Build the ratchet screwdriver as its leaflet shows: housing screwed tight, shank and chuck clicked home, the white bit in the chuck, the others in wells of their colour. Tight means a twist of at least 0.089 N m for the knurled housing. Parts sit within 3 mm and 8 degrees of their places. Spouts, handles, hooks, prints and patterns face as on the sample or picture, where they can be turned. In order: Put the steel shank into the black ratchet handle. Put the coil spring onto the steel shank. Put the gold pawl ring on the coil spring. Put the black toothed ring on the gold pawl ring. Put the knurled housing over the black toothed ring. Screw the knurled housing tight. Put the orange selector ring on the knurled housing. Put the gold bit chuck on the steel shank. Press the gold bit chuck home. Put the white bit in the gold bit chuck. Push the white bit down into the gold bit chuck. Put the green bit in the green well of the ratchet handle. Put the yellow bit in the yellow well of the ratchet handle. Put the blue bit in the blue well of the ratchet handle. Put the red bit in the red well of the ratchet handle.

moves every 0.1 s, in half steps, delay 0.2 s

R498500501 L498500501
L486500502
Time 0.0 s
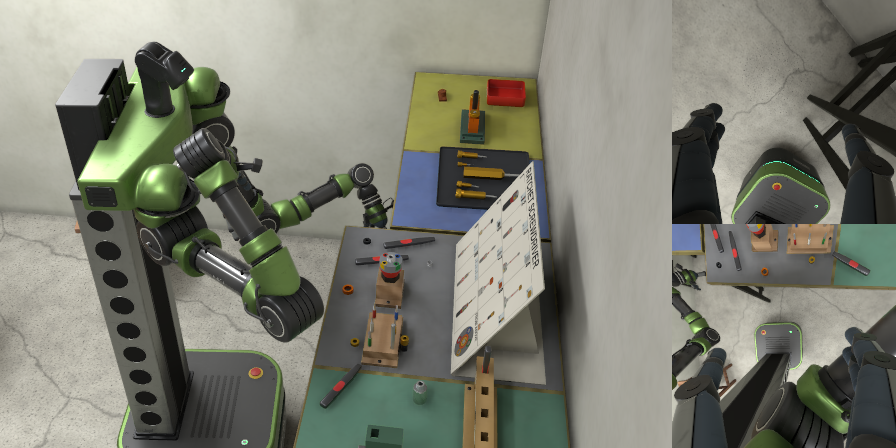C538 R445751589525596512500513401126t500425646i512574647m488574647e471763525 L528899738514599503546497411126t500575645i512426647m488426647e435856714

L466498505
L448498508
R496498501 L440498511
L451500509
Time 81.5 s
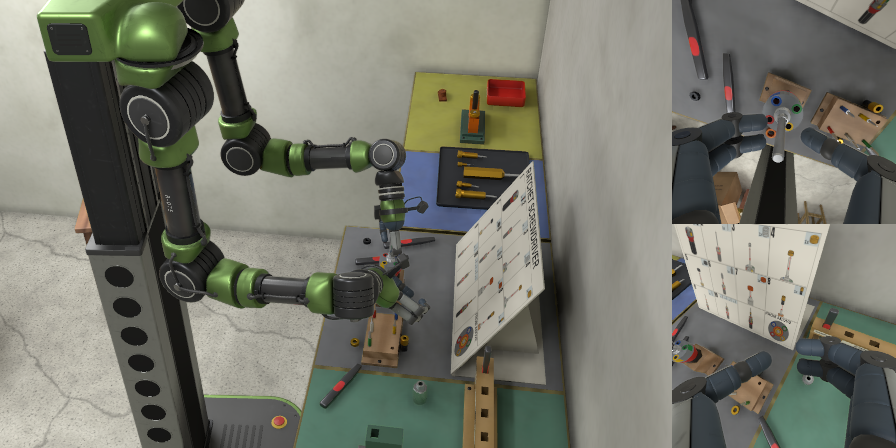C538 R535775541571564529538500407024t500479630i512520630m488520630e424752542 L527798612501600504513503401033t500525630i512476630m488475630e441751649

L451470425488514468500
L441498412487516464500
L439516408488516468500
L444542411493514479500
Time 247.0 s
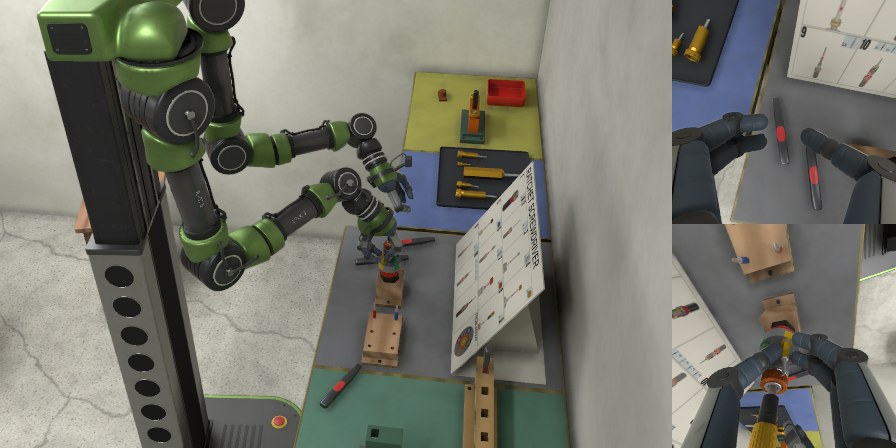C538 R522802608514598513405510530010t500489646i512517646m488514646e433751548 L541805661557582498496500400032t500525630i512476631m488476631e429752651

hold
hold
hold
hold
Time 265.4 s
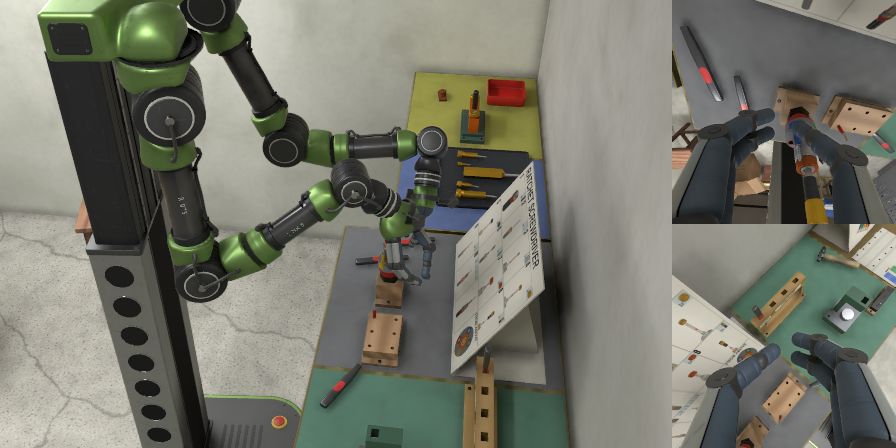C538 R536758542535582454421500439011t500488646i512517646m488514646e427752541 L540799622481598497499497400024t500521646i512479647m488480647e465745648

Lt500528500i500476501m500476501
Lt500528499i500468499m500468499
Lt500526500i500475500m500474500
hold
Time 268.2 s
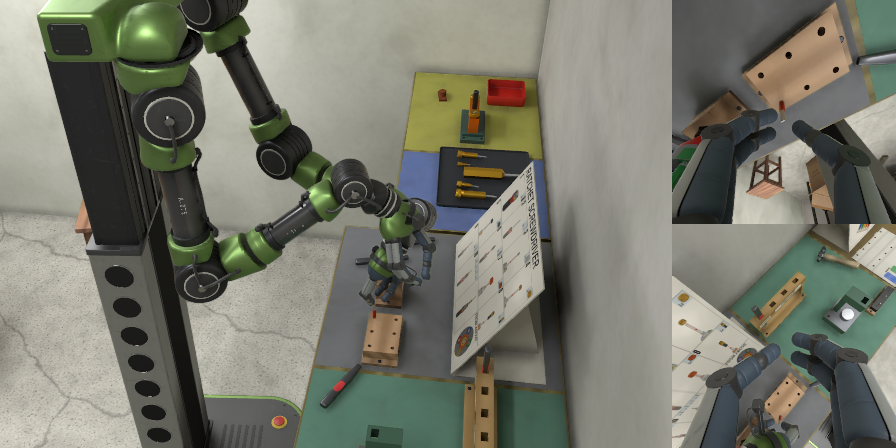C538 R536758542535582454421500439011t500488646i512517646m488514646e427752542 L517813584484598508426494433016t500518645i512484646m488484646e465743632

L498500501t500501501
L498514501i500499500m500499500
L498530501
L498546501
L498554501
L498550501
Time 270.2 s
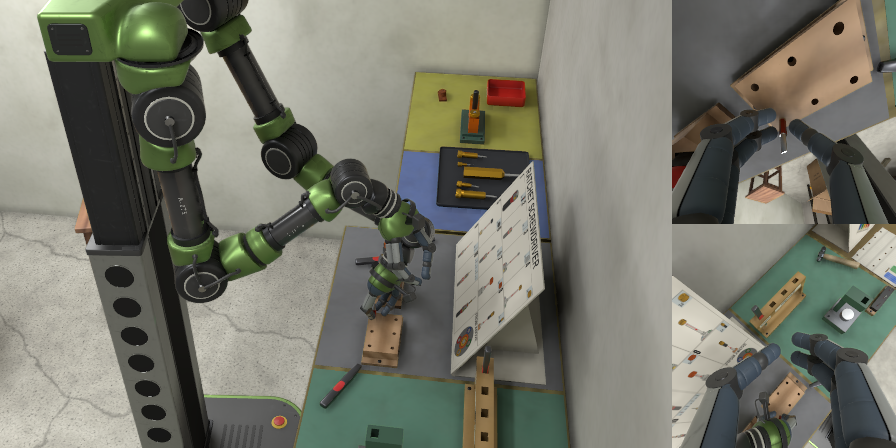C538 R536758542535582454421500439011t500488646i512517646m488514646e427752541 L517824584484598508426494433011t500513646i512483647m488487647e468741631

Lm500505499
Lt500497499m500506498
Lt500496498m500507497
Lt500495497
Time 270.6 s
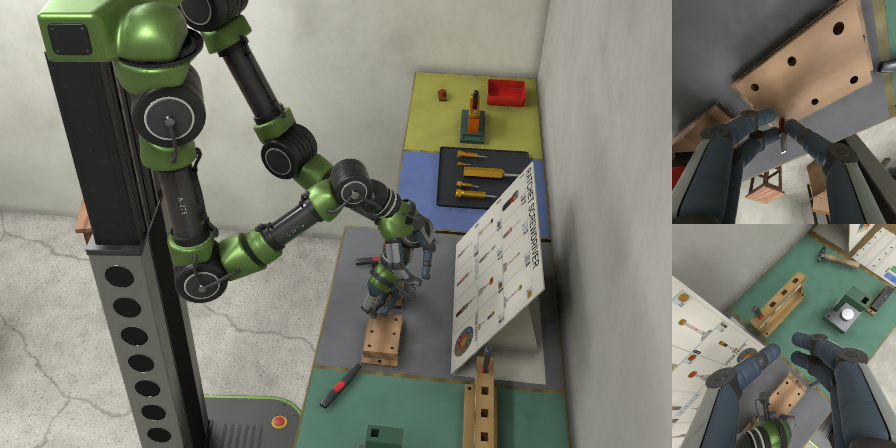C538 R536758542535582454421500439011t500488646i512517646m488514646e427752541 L517824584484598508426494433005t500509645i512483647m488491647e468741631

Lt500494497
Lt500494497
hold
L498496501
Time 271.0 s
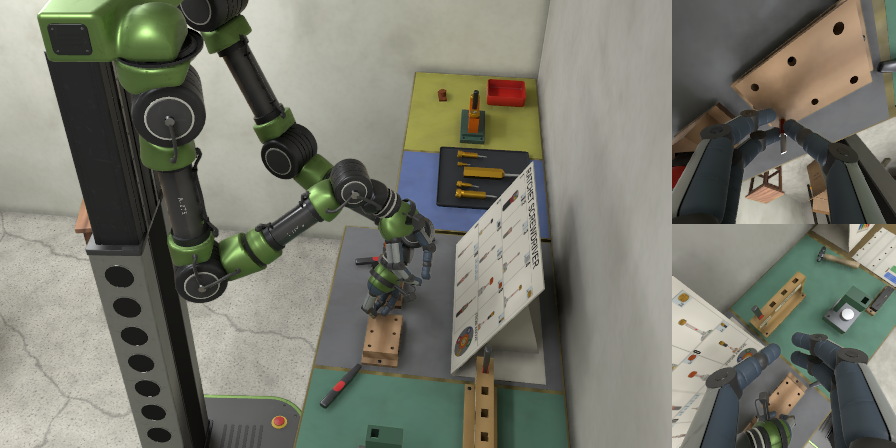C538 R536758542535582454421500439011t500488646i512517646m488514646e427752541 L517824584484598508426494433003t500508644i512483647m488492646e468741631

L498492501
L498484501
L498474501
L498466501
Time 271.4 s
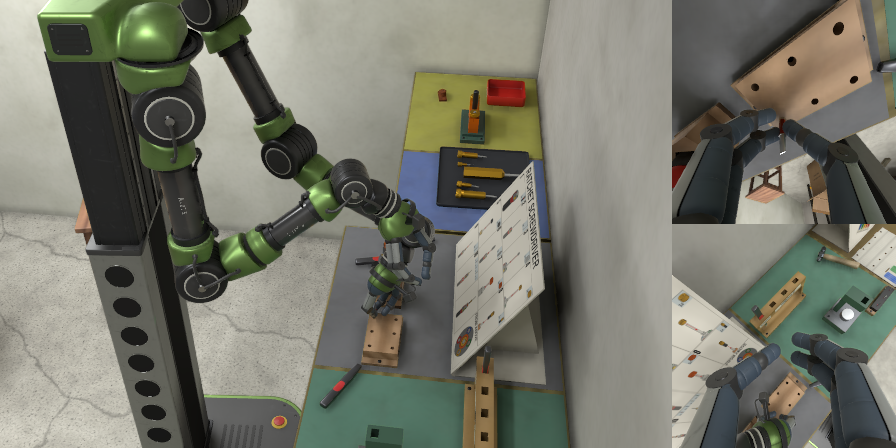C538 R536758542535582454421500439011t500488646i512517646m488514646e427752541 L517824584484598508426494433003t500507644i512483647m488491646e467742631

L498462501
L497464503
L497474503
hold
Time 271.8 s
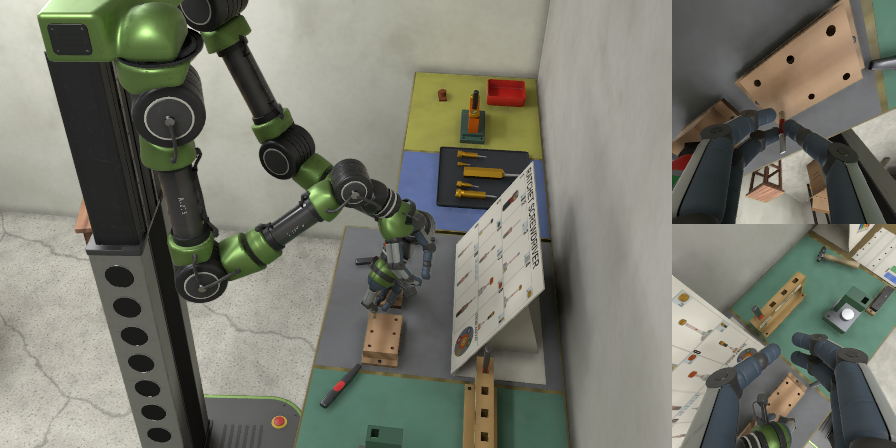C538 R536758542535582454421500439011t500488646i512517646m488514646e427752541 L517819583484598508426494433003t500507644i512483647m488491646e466742631

hold
hold
hold
L498496492494510494500
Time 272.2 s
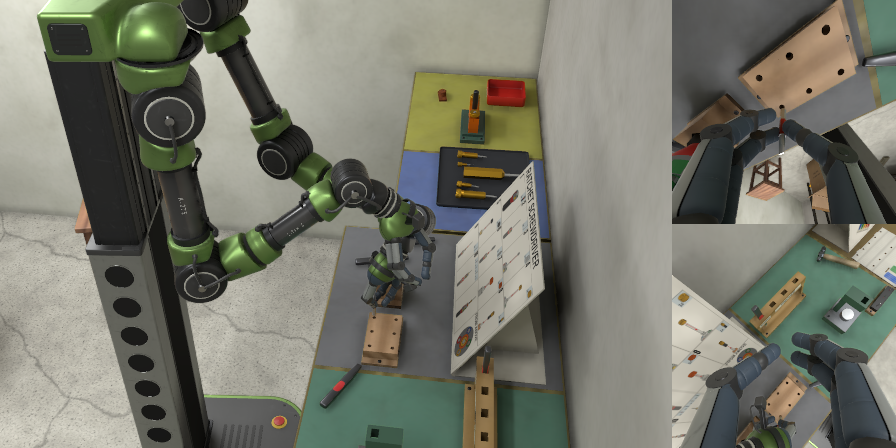C538 R536758542535582454421500439011t500488646i512517646m488514646e427752541 L517816584484598508426494433003t500507644i512483647m488491646e465743632

L497494484487522485500
L493490473477536474500
L491488465468548464500
L488486462463558457500
L486486462460566454500
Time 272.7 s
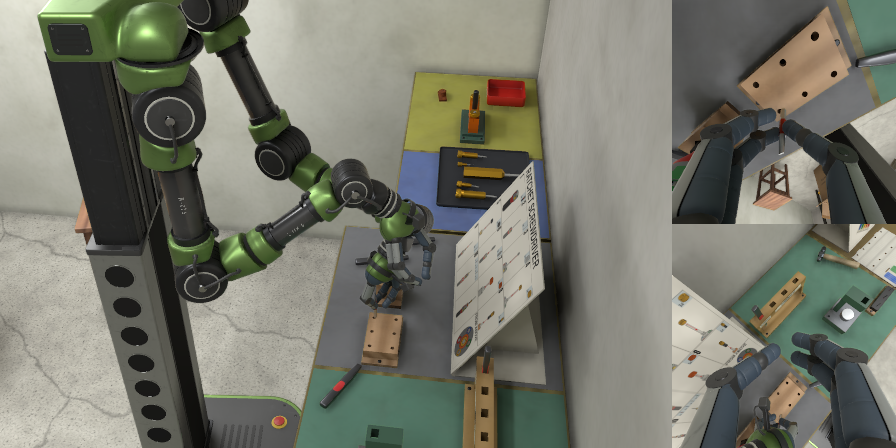C538 R536758542535582454421500439011t500488646i512517646m488514646e427752541 L517816582491600504420495440003t500507644i512483647m488491646e463744633

L483486468460570454500
L482486476461574456500
L479488486463576457500
L473488496466578460500
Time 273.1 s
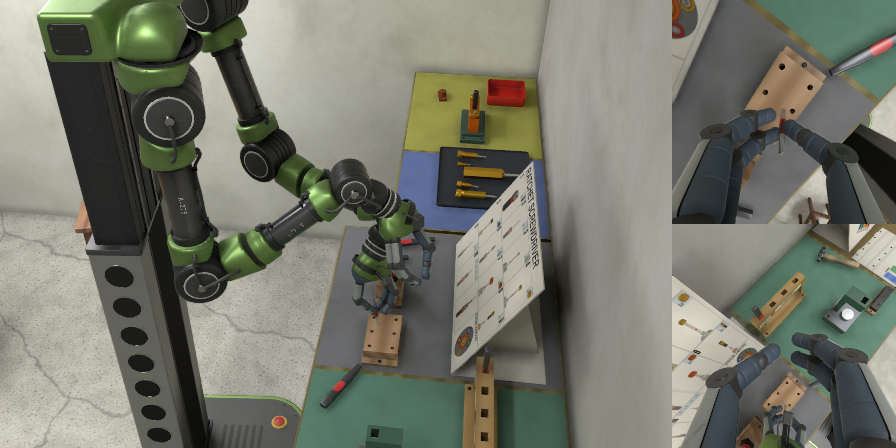C538 R536758542535582454421500439011t500488646i512517646m488514646e427752541 L516814575512598483405506469003t500507644i512483647m488491646e454747636

L469490508469580462500
L466490517471582463500
L463490529474584464500
L461490536476586466500
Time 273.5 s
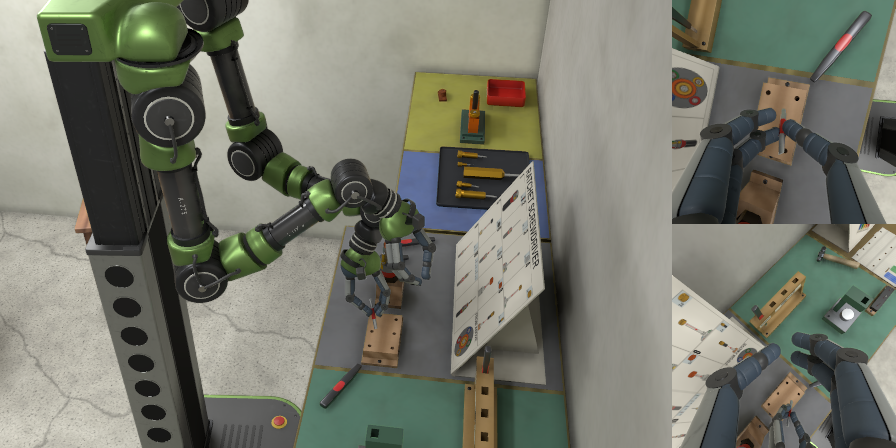C538 R536758542535582454421500439011t500488646i512517646m488514646e427752541 L513812573521588458404526506003t500507644i512483647m488491646e446750642

L458492545481586466500
L455492550483588468500
L458490553487588466500
L461488554489588466500
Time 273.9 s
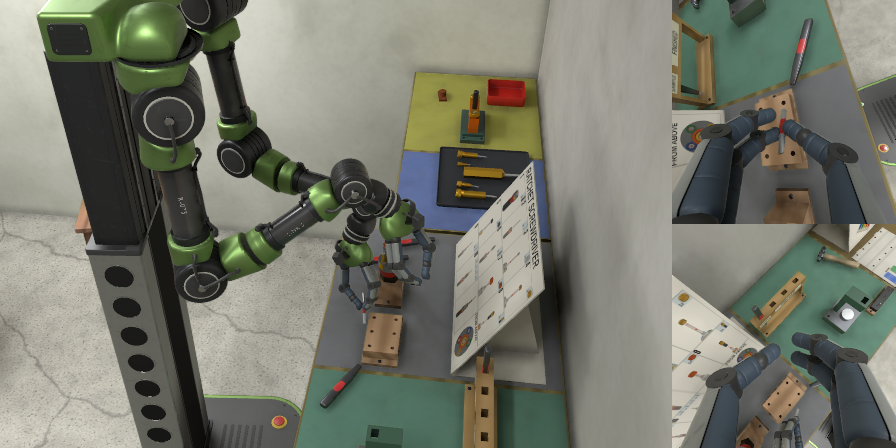C538 R536758542535582454421500439011t500488646i512517646m488514646e427752542 L507810578512578438422546542003t500507644i512483647m488491646e439751647

L468486558493588464500
L477482560497586463500
L484478562501586462500
L493474563504584459500
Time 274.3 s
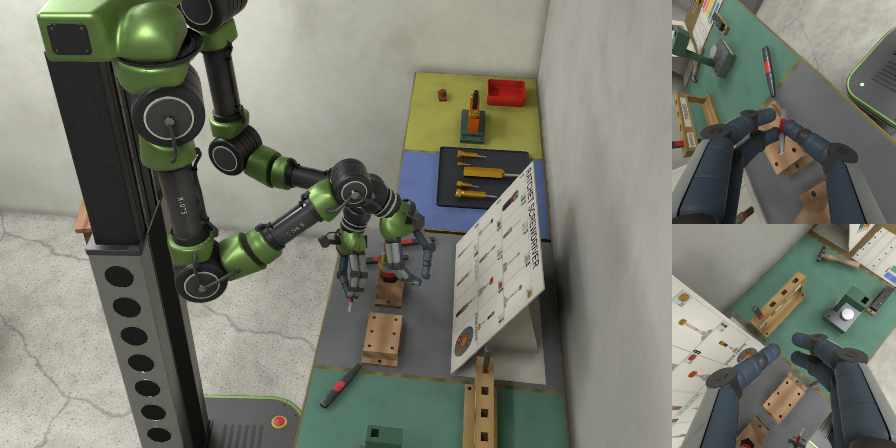C538 R536758542535582454421500439011t500488646i512517646m488514646e427752542 L501809586495572431458561567003t500507644i512483647m488491646e434752650

L500468567508582458500
L507466569513580454500
L517460572516580451500
L524458574519578448500
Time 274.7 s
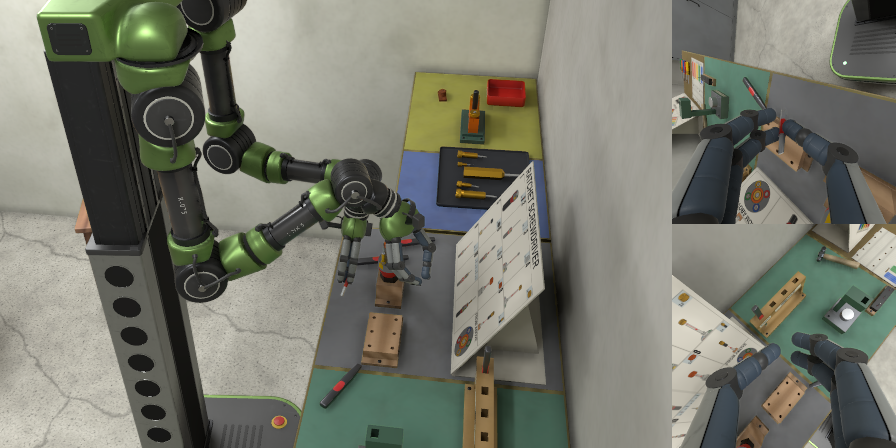C538 R536758542535582454421500439011t500488646i512517646m488514646e427752542 L499805596481576437506565576003t500507644i512483647m488491646e430752652

L531454576520576445500
L535452577520574443500
L537452578522574443500
L537452578521574441500
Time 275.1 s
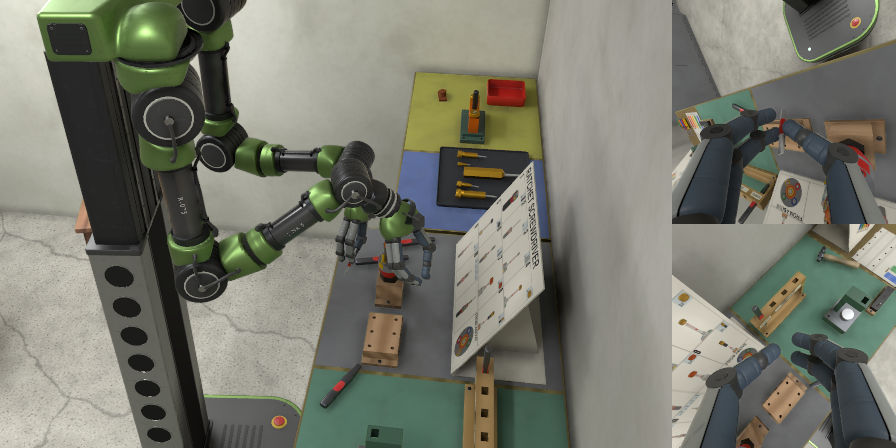C538 R536758542535582454421500439011t500488646i512517646m488514646e427752542 L503799607480586453553550569003t500507644i512483647m488491646e425751653

L536452579523574440500
L537456576522572443500
L540476559517572455500
L545502536513568469500
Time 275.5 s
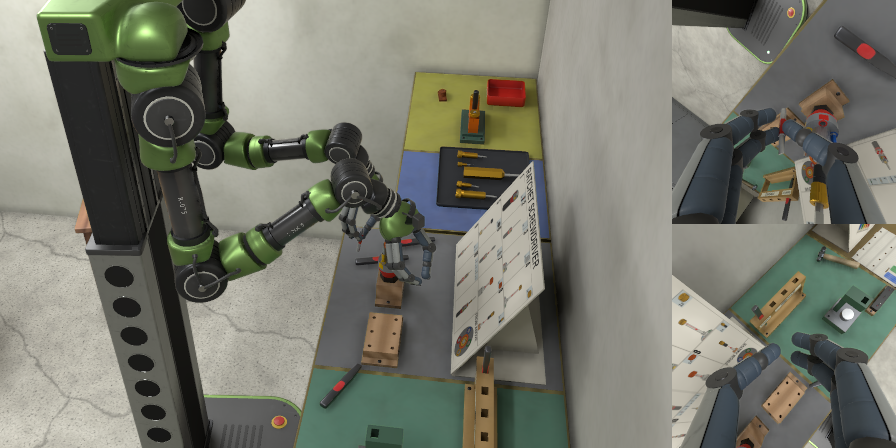C538 R536758542535582454421500439011t500488646i512517646m488514646e427752542 L509792620492595469587521544003t500507644i512483647m488491646e417751656

L544524507510556484500
L545532482507540496500
L541530464503524501500
L536524455
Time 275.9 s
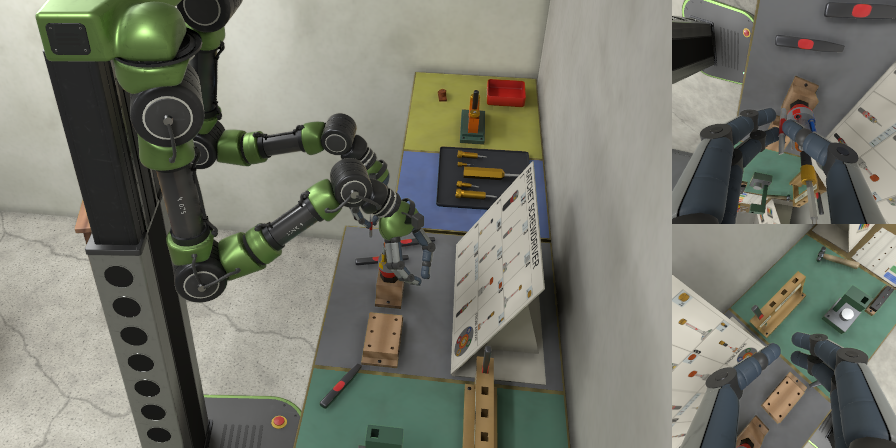C538 R536758542535582454421500439011t500488646i512517646m488514646e427752542 L516790627502597478600500509003t500507644i512483647m488491646e414750655

L528520462
L518518471
hold
hold
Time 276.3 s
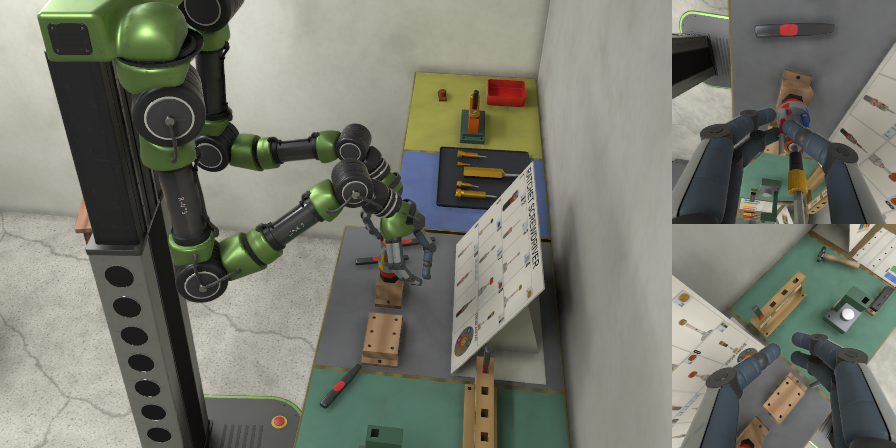C538 R536758542535582454421500439011t500488646i512517646m488514646e427752542 L523795622499598479600501499003t500507644i512483647m488491646e422751653

L499502498
hold
hold
hold
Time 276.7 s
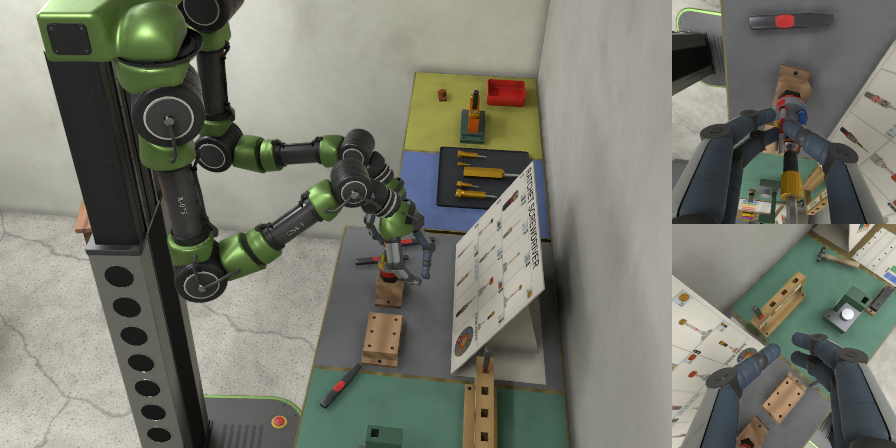C538 R536758542535582454421500439011t500488646i512517646m488514646e427752542 L524797620499598479600501499003t500507644i512483647m488491646e424751653

L497502497
L496504495
L496508495
L497510497
L497510499
hold
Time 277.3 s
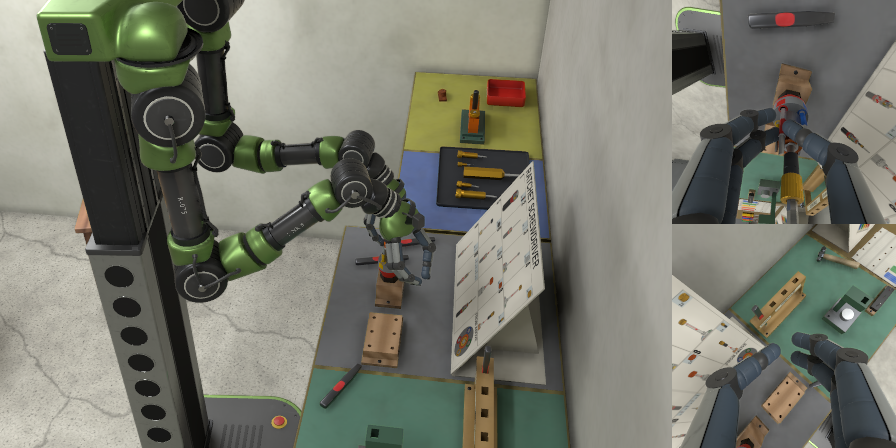C538 R536758542535582454421500439011t500488646i512517646m488514646e427752542 L524797619499598479600501499003t500507644i512483647m488491646e424751653

hold
hold
hold
L498506501
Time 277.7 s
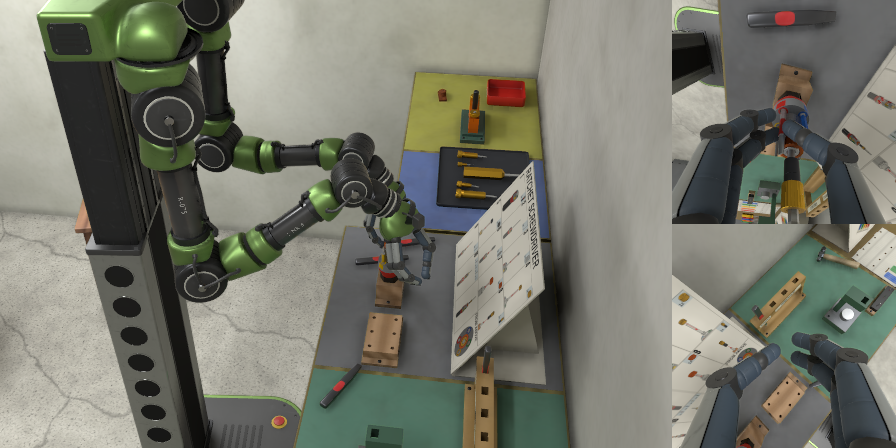C538 R536758542535582454421500439011t500488646i512517646m488514646e427752542 L524799619499598479600501499003t500507644i512483647m488491646e423751653

L498512501
L498518501
L498520501
hold
hold
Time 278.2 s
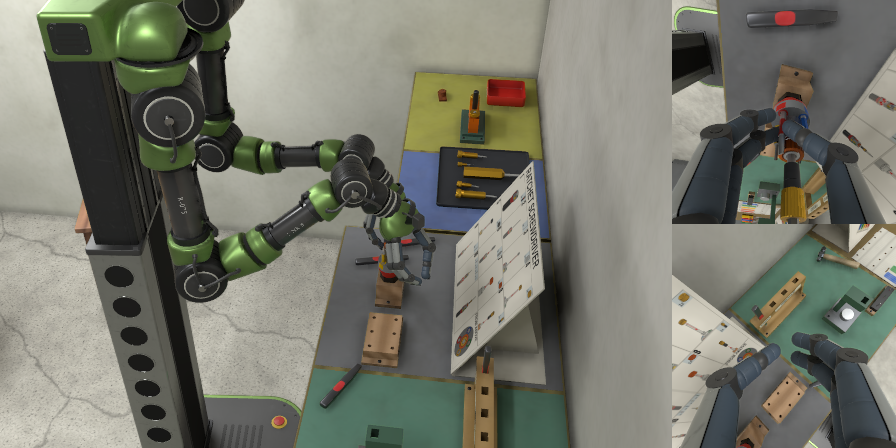C538 R536758542535582454421500439011t500488646i512517646m488514646e427752542 L524800619499598479600501499003t500507644i512483647m488491646e423751653

hold
hold
L497500499
hold
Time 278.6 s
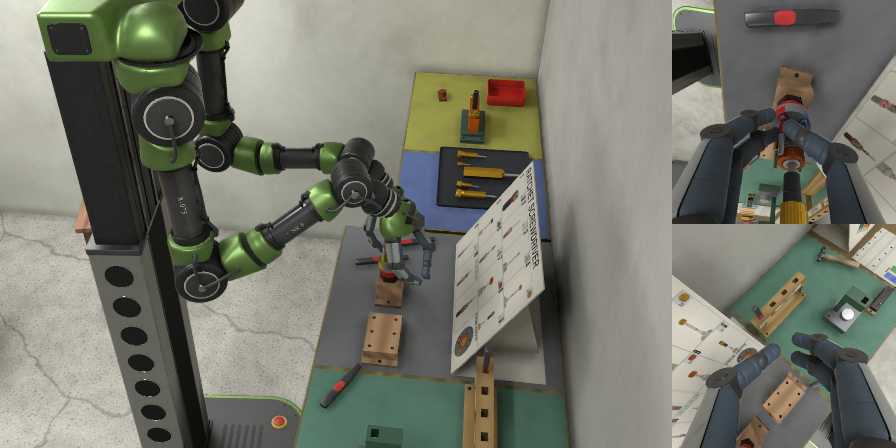C538 R536758542535582454421500439011t500488646i512517646m488514646e427752542 L524802619499598479600501499003t500507644i512483647m488491646e423751653

Lt500507502m500497500
hold
Lt500507502
Lt500507502m500497500
Lt500507501m500497500
Lt500506501m500498500
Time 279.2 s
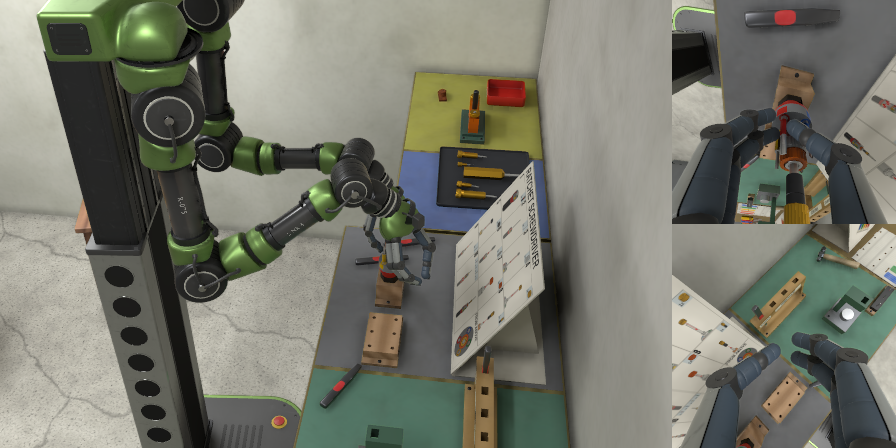C538 R536758542535582454421500439011t500488646i512517646m488514646e427752542 L524802619499598479600501499009t500512645i512483647m488489646e423751653

Lt500504500
Lt500499499
Lt500496499
Lt500495499
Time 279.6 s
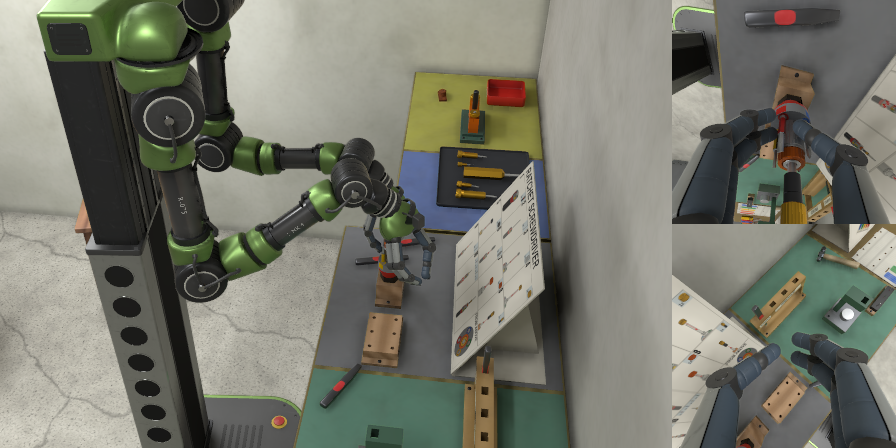C538 R536758542535582454421500439011t500488646i512517646m488514646e427752542 L524802619499598479600501499017t500519647i512483647m488486646e423751653

Lt500495500
Lt500495500
Lt500495500
Lt500497500
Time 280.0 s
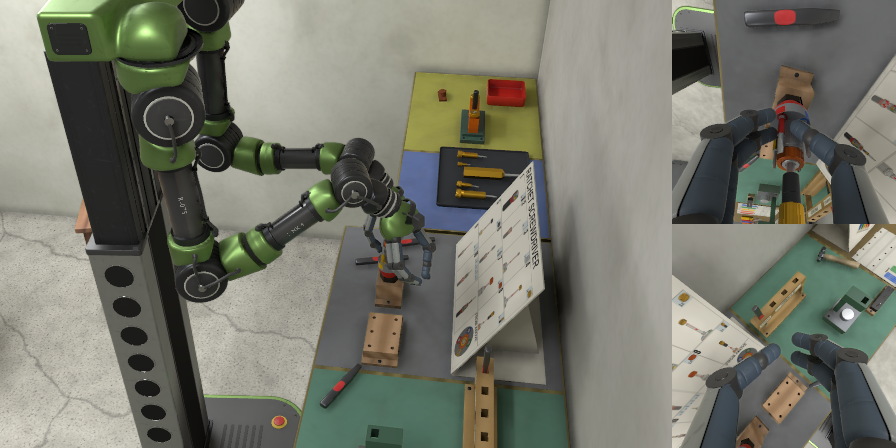C538 R536758542535582454421500439011t500488646i512517646m488514646e427752542 L524802619499598479600501499013t500515646i512483647m488486646e423751653

Lt500500499
L496498501t500503499
L486494515
L474486531t500504499
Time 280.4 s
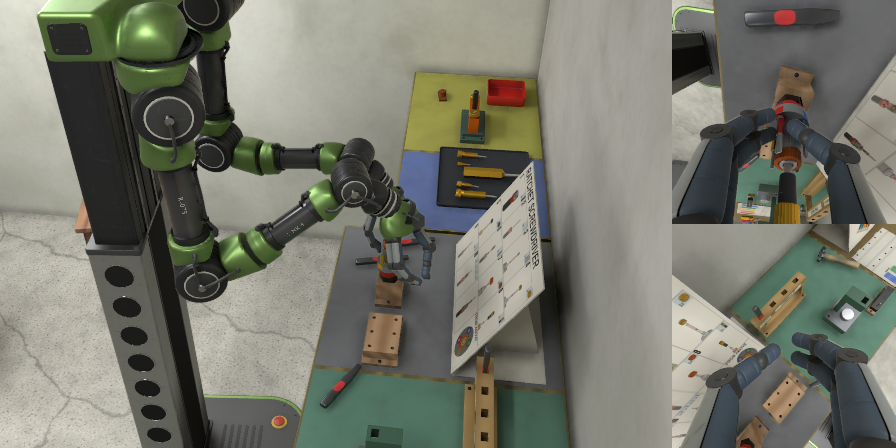C538 R536758542535582454421500439011t500488646i512517646m488514646e427752542 L524802619499598479600501499010t500512646i512483647m488486646e423751653

L465482543t500502500
L464480545t500500501
L471486534t500498501
Lt500497500
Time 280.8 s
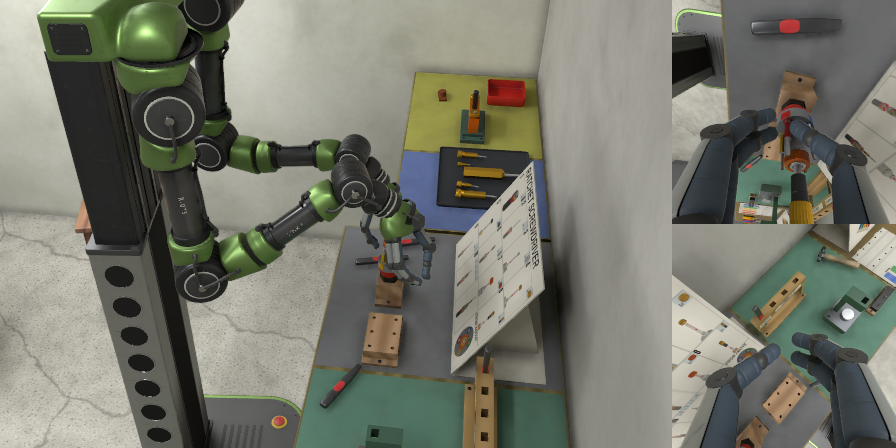C538 R536758542535582454421500439011t500488646i512517646m488514646e427752542 L521801622499598479600501499014t500516645i512483647m488486646e420751654

L492496509m500499500
hold
Lt500499500
hold
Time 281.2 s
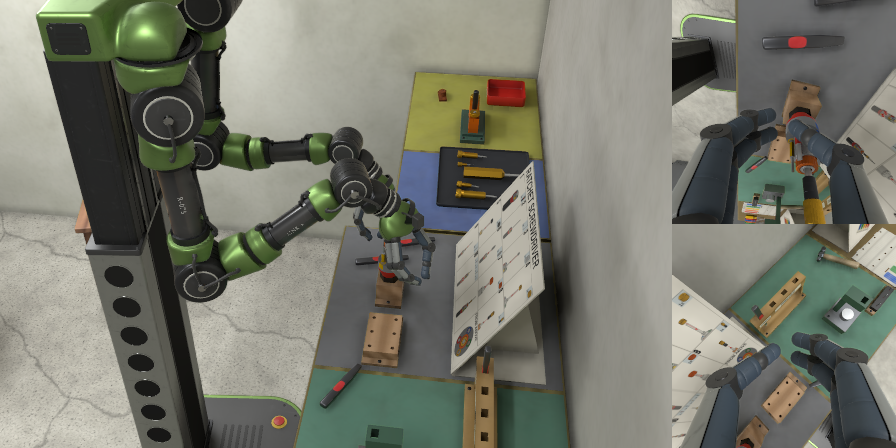C538 R536758542535582454421500439011t500488646i512517646m488514646e427752542 L518799627499598479600501499012t500513645i512483647m488486646e416750654

hold
hold
hold
hold
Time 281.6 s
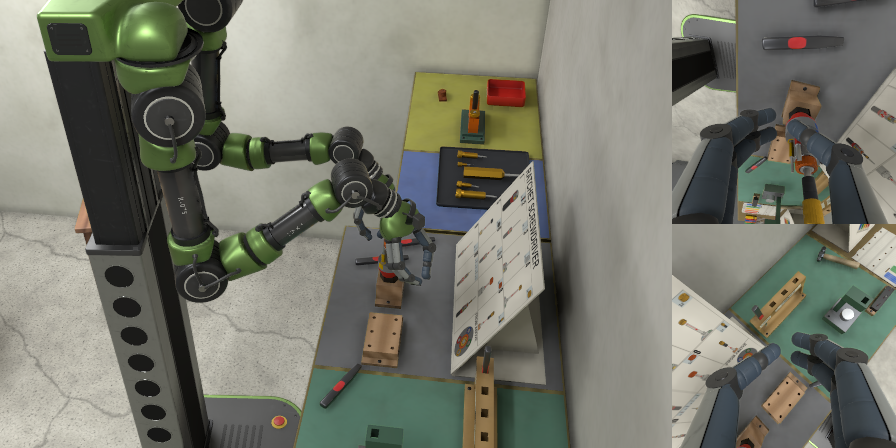C538 R536758542535582454421500439011t500488646i512517646m488514646e427752542 L518799627499598479600501499011t500513645i512483647m488485646e416750654

hold
hold
Rt500494500m500503500 L497498497490490501500t500506500m500498500
Rt500486500i500508500m500511500 L494496494480480504500t500514500i500492500m500489500
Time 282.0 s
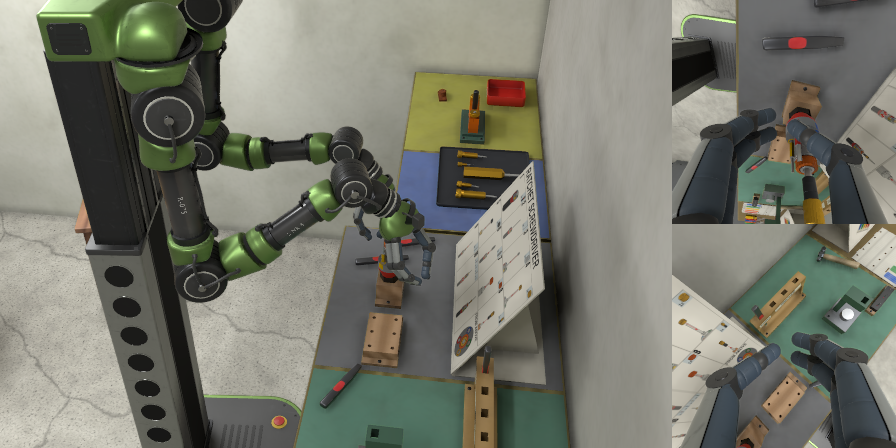C538 R536758542535582454421500439011t500488646i512517646m488514646e427752542 L518799627499598479600501499011t500512645i512483647m488485646e416750654

Rt500479500i500517500m500519500 L488494489463464508500t500522500i500483500m500481500
Rt500479499i500520500m500521500 L487492485451452511500t500521500i500480500m500479500
L484490482441442512500
Rt500493500m500508500 L483490478435438514500
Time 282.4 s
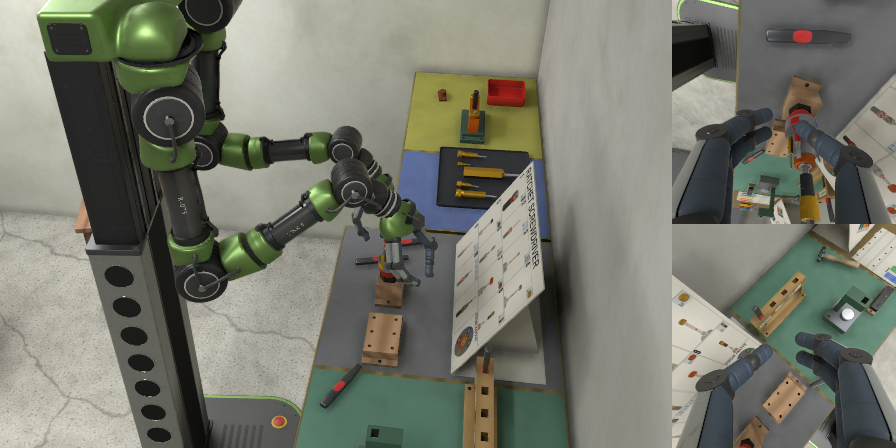C538 R536758542535582454421500439031t500475646i512523647m488523646e427752542 L517799626499596470600503507031t500525646i512476647m488476647e415750654

L480488477431436515500m500497500
L480490477431434515500i500499500
L481490479432434517500
L481490479432432517500
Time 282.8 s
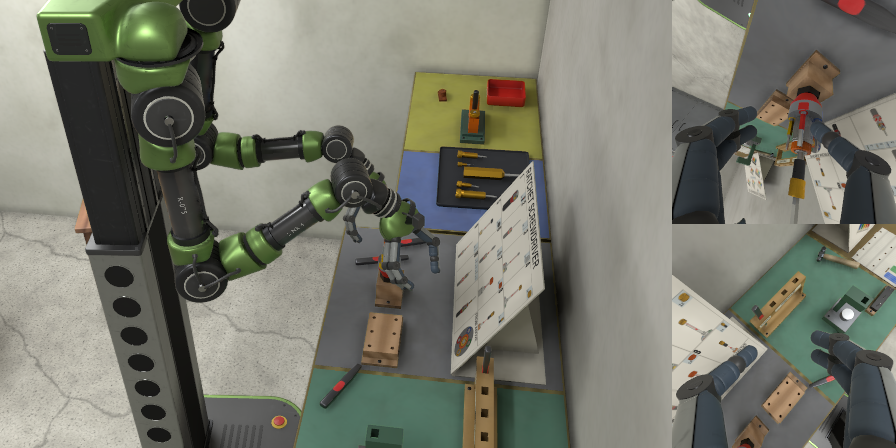C538 R536758542535582454421500439059t500461645i512537646m488538646e427752542 L515797622507581442592517535059t500538645i512462647m488462647e409749652

L484490482430434518500
L484488484431434520500
L488488489431434520500
L489486493429434522500
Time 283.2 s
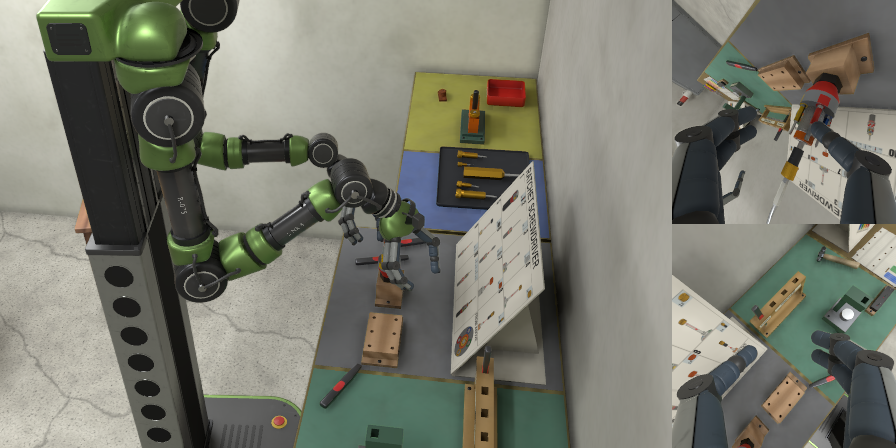C538 R536758542535582454421500439060t500461646i512538646m488538646e427752542 L513795618526556422573542554059t500539645i512462647m488462647e400747651

L492486496430436524500
L494486500430436524500
L497486503431438526500
L498484507429438527500
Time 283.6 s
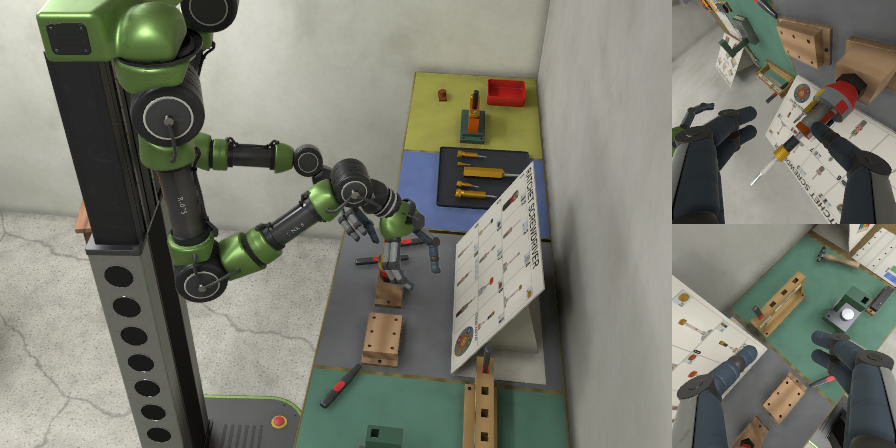C538 R536758542535582454421500439060t500461646i512538646m488538646e427752542 L512793616550530419546570554059t500539645i512462647m488462647e392744651

L501482508429438527500
L501482510429440527500
L501484510427440529500
L501486508427440529500
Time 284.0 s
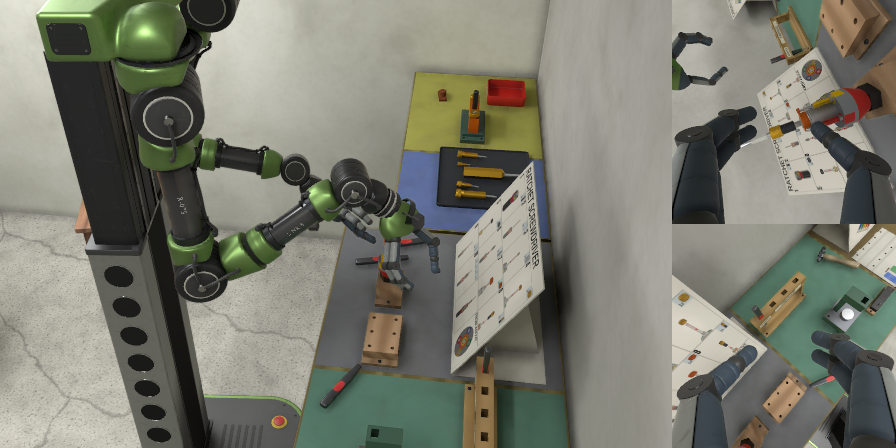C538 R536758542535582454421500439060t500461646i512538646m488538646e427752542 L512790617573510432519592534059t500539645i512462647m488462647e387741654

L500488506428442531500
L499488503426442532500
L496490499426444532500
L493494498424444532500
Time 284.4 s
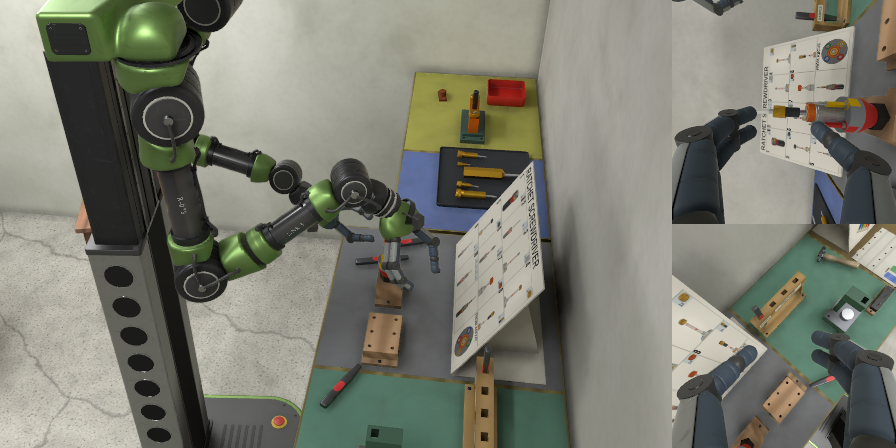C538 R536758542535582454421500439060t500461646i512538646m488538646e427752542 L513787619590501456498600499059t500539645i512462647m488462647e385739662

L492496494424444532500
L489500493424446532500
L488500489422446533500
L486502490422446533500
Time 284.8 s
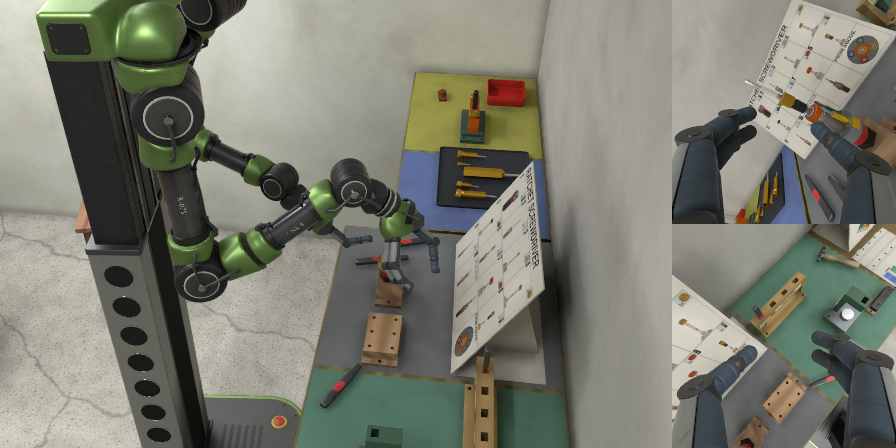C538 R536758542535582454421500439060t500461646i512538646m488538646e427752542 L513786620599506484488590458059t500539645i512462647m488462647e388739674

L486504490422448533500
L487506492422448533500
L488506495422448533500
L487506500422448533500
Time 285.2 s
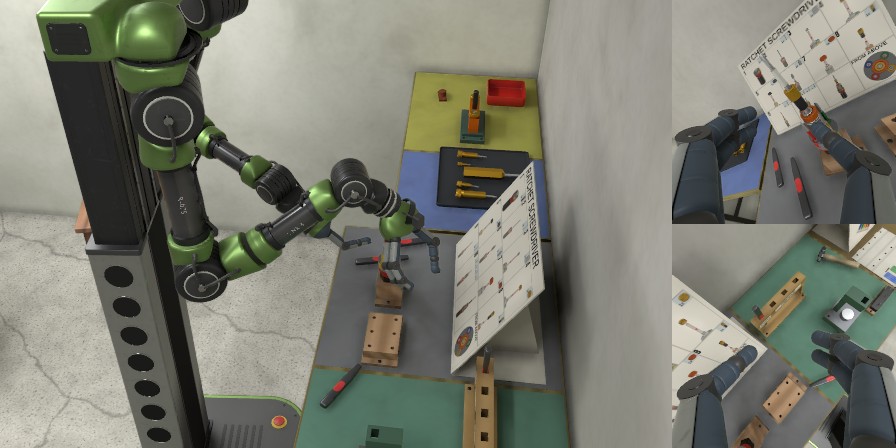C538 R536758542535582454421500439060t500461646i512538646m488538646e427752542 L512787619597522507491563423059t500539645i512462647m488462647e395740681

L489506504422448533500
L490506507422448531500
L491506511422448531500
L492506515422448531500
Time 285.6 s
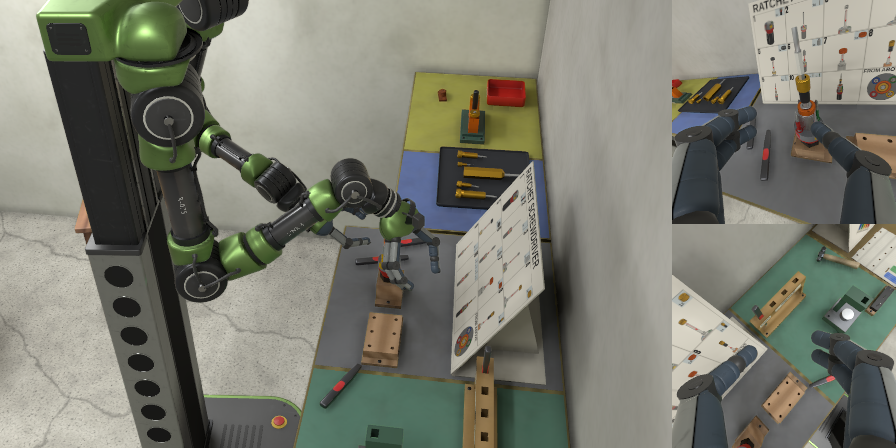C538 R536758542535582454421500439060t500461646i512538646m488538646e427752542 L510788619588544519508526404059t500539645i512462647m488462647e397740682

L492506519424446531500
L493506525423446529500
L494506527423446529500
L496506528423446529500
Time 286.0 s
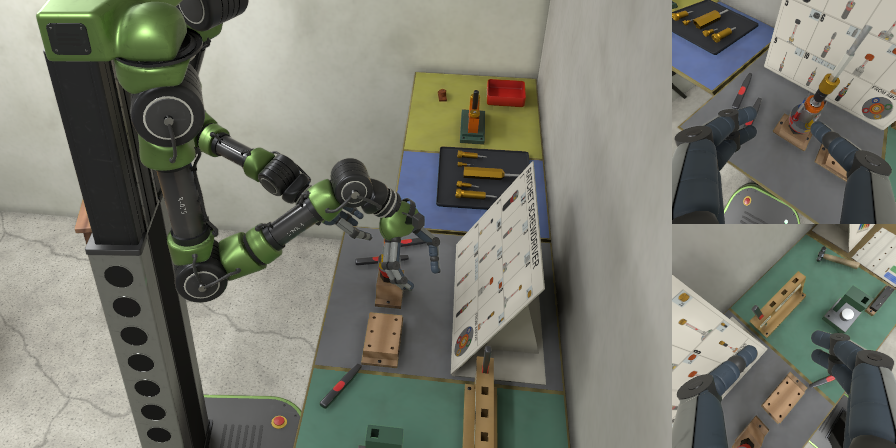C538 R536758542535582454421500439060t500461646i512538646m488538646e427752542 L508790621572566519534489407059t500539645i512462647m488462647e395740679

L496508528423448529500
L496508528425448528500
L495508529425446528500
L495508529426446530500
